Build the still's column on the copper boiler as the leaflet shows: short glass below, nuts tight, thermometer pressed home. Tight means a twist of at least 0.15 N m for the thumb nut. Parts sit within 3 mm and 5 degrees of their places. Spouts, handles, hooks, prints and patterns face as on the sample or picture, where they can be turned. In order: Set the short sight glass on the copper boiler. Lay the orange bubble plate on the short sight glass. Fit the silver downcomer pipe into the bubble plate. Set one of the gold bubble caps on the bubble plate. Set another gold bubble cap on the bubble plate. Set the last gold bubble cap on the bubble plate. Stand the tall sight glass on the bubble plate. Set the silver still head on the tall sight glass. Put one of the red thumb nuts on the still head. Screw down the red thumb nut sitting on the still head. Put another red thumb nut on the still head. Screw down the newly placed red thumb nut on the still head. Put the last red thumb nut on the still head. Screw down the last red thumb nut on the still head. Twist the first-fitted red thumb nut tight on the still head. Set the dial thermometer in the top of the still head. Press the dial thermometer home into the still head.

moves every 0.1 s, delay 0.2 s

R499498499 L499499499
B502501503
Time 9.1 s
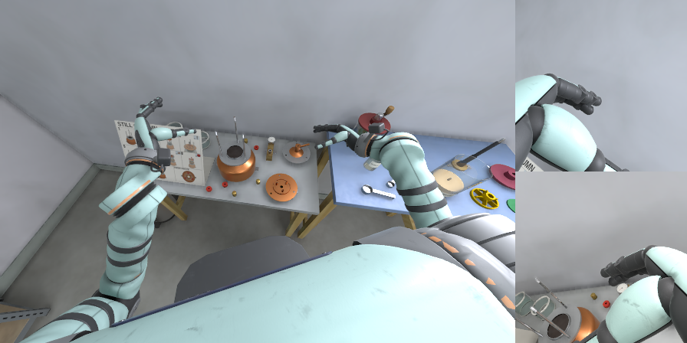C557 R547595343407535512520520596081t513490603i518589604m503590605e608604252 L454564329547524585576538447081t513510603i518411604m503411605e422619240 E484556

B506503512
L498499500 B512506524
B518509535
B524512545
B529515555
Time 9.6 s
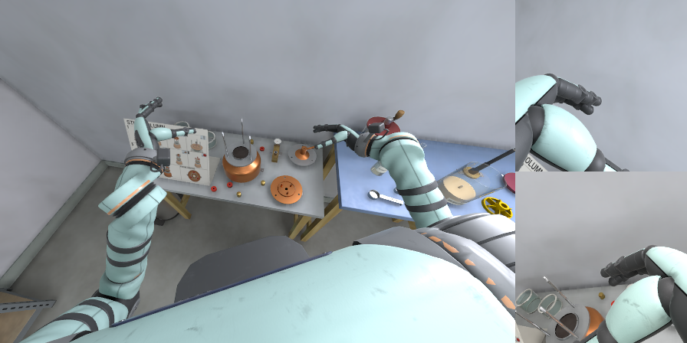C557 R546594344407535512520520596081t513490603i518589604m503590605e608604251 L453564330547524585576538447081t513510603i518411604m503411605e421619242 E484556

B532518563
B535520569
B537521573
B538521575
B538521575
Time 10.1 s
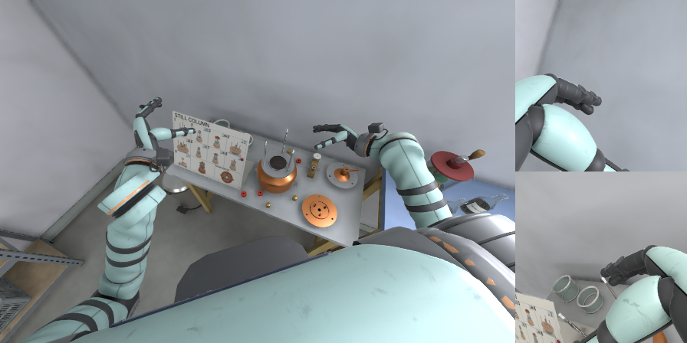C557 R546595343407535512520520596081t513490603i518589604m503590605e610604247 L453564329547525585576538447081t513510603i518411604m503411605e423619240 E484556

B538521574
B536520571
B534519566
B530517558
B525514550
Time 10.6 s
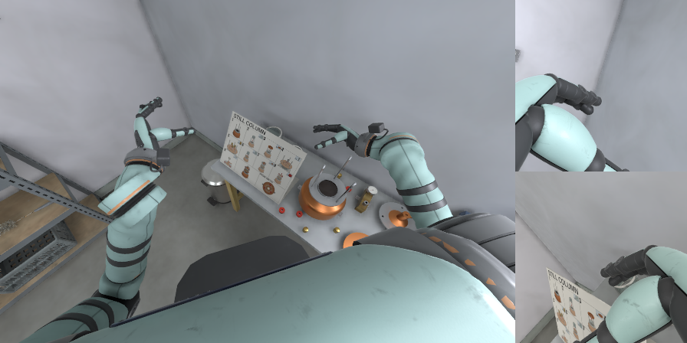C557 R546595343407535512520520596081t513490603i518589604m503590605e610604247 L454565329547525585576538447081t513510603i518411604m503411605e423619240 E484556

B521510540
B515507529
B509505518
hold
hold
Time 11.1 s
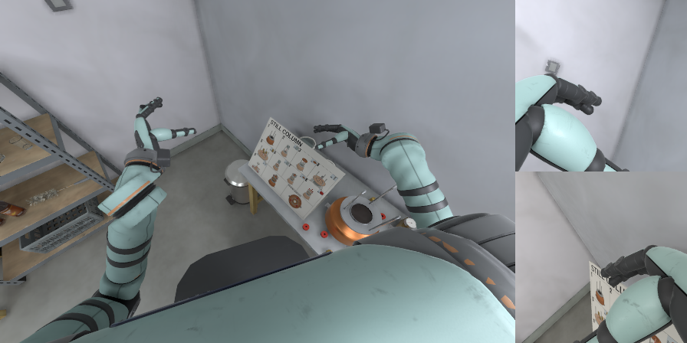C557 R547595343407536512520520596081t513490603i518589604m503590605e610604250 L454565329547525585576537447081t513510603i518411604m503411605e423619239 E484556

B500500500
Rt500499500i500502500
Rt500493497i500508496m500505498
Rt499487493i500515491m500512493
Rt500483489i500521486m500515490
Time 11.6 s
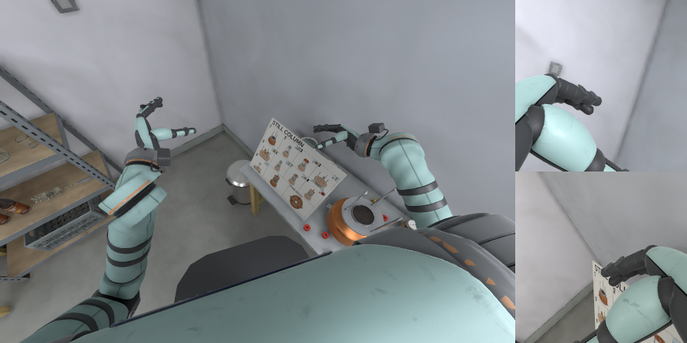C557 R546595343407535512520520596081t513489603i518590604m503590605e608604253 L454564330547525585576538447081t513510603i518411604m503411605e421619241 E484556

Rt499486489i500516489m500515489
Rt499491492i500511491m500511492
Ri500506493m500506495
Rt501498498
hold
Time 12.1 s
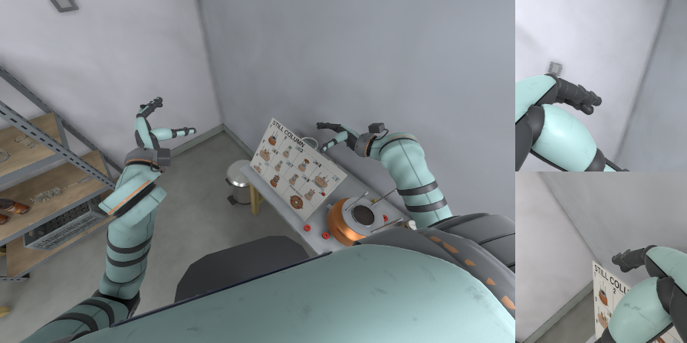C557 R547595343407535512520520596081t511470590i518608594m503609593e608604252 L454564330547525585576538447081t513510603i518411604m503411605e422619240 E484556

Rt501500500i500498501m500499501
R503501502500499498500t501504504i500493505m500495504 L503501501499502501500
R509506506500498495500t500504504i500494505 L509504503496505504500
R519513513499497491500t500504503i500494504m500495504 L520508506493509507500
R529521520499496487500t500503502 L531512508490514510500e490490520
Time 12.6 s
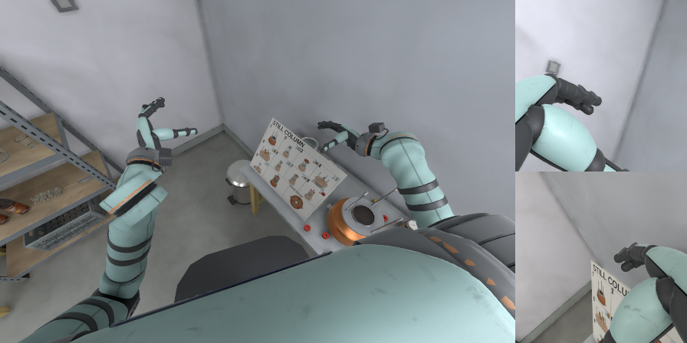C557 R548596344408537511519520596081t513471591i518607592m503608593e609603253 L455565330548527583574538445081t513510603i518411604m503411605e422619241 E484556

R536528525499494483500 L538515510488517513500e488486527
R540534528498493479500t500502502 L540516511487519514500e492484532
R540539528498493478500t500501500i500498501m500498501 L541517511487520514500e497482535
R537542526499493477500t500507504i500493504m500495502 L542517511487520514500e501480537
R534546523499492477500t500501500i500501500m500499500 L542516511486519514500e505477539
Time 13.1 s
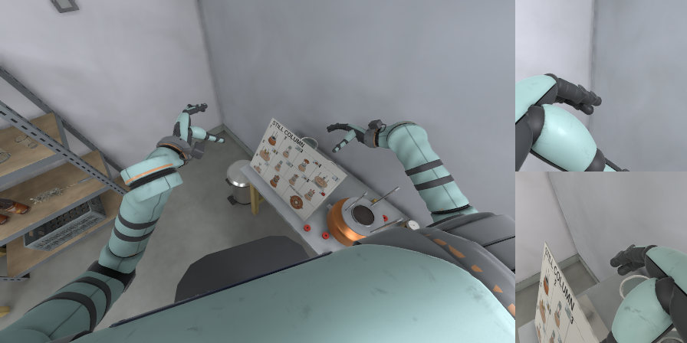C557 R567612357423563500514518597081t513475595i518603595m503604596e614596262 L474575335560554559546537419081t513510603i518411604m503410605e418613253 E484556

R531549521499492477500t500506503i500498501m500498500 L542516510486519514500
R528552519499493477500t500497499i500504498m500503499 L544516510487520514500e506465542
R526555517499493478500t499500500i500499501m500500501 L545516510487520515500e505456545
R521553514499494480500t500504502i500495502m500498501 L542516510487519514500e509451543
R517548511499495481500t500498498i500501499m500501499 L540515510487518513500e515450538
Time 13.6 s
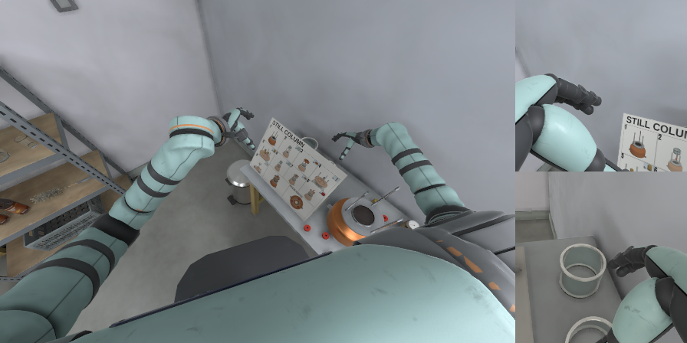C557 R586641369455589488506516599081t513478597i518601596m503602597e610596276 L499586340556581520504521402081t513510603i518411604m503410605e421599274 E484556

R511538507499495485500m500502499 L533512508490514510500e519459529
R506526503500497490500 L522507504493510507500e519475517
R502513500501499494500 L512503501496506504500e514488508
R499503499 L504500499
R498499498500500499500
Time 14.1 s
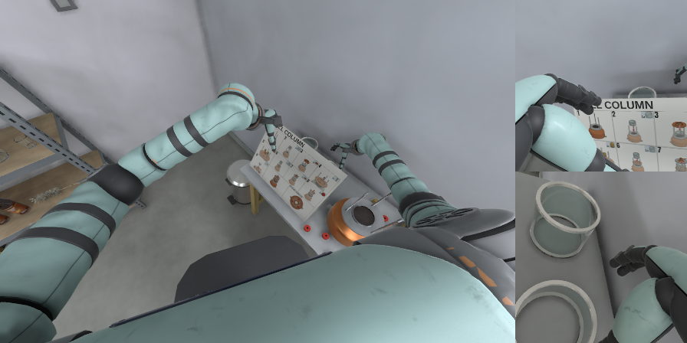C557 R594663373480597483501517598081t513476595i518602596m503603597e601599286 L516594343540591490476500403081t513510603i518411604m503410605e428577291 E484556

hold
Rt501499500
hold
hold
R499496498 L500497498
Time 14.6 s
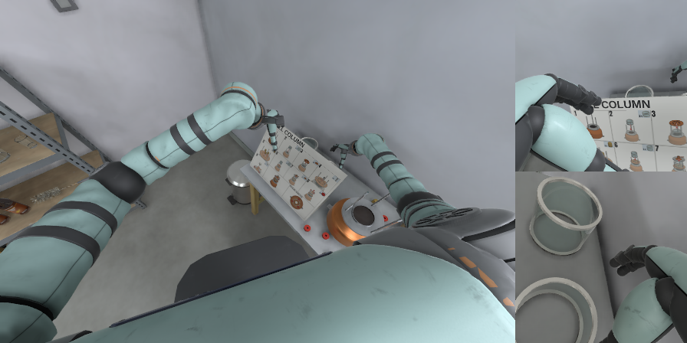C557 R594664373482597483501517599081t513476595i518602596m503603597e601599287 L516594344539591490475500403081t513510603i518411604m503410605e430576292 E484556

hold
hold
hold
hold
Re506493503
R499498499e513484506 L499498498
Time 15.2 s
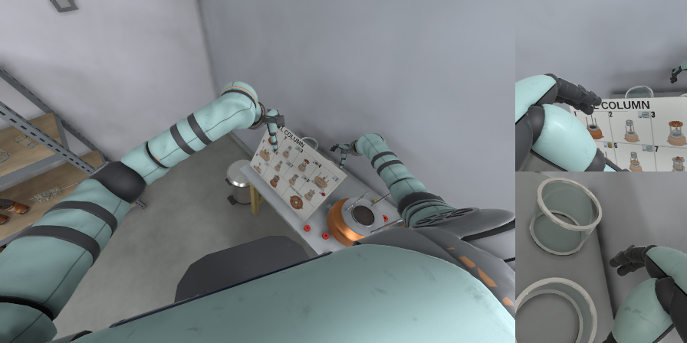C557 R594663373482597483501517599081t513476595i518602596m503603597e601599286 L517594344539591490475500403081t513510603i518411604m503410605e430576292 E484556

Re514481507
Re512481508
Re510481509
Re507484508
hold
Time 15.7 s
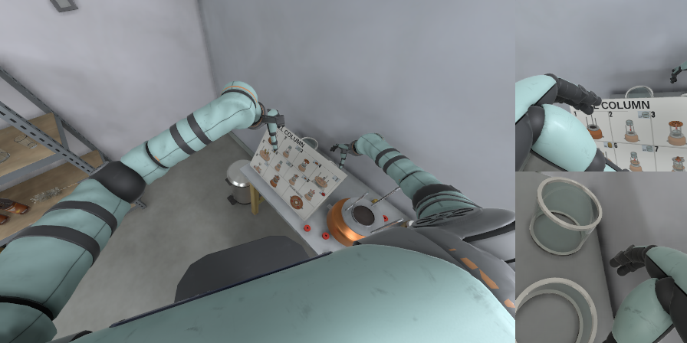C557 R594663373482597483501517599081t513476595i518602596m503603597e607592288 L516593344539591490475500403081t513510603i518411604m503410605e430576292 E484556

hold
hold
R498505498
R496513497
R494521496
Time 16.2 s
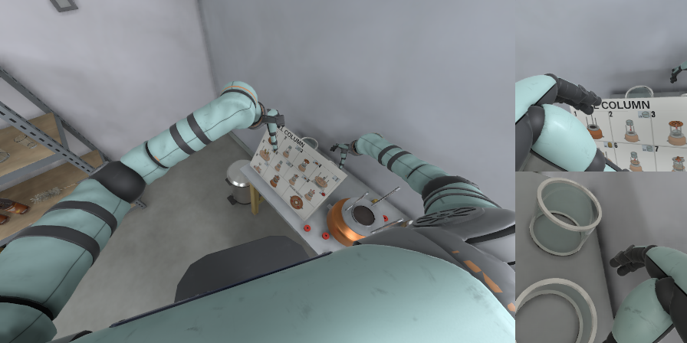C557 R594663373482597483501517599081t513476595i518602596m503603597e609587290 L516593344539591490475500403081t513510603i518411604m503410605e430576292 E484556

R493526495
R493525495
R495522495
R496516495
R497510496
